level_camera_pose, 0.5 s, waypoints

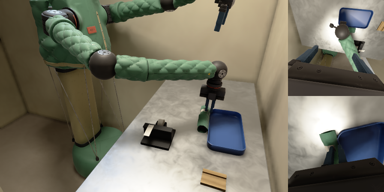R 308 528 829, -5 100 2, 93 5 -35, 13. L 310 126 842, -12 98 15, -46 8 -88, 110. Base. Camera 579, -2 47 88, 100 4 0
R577632457495600502593505465013 L578531461488598515454508412110 B500500500

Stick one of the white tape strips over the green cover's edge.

R579633456495600502593505465024 L578531460
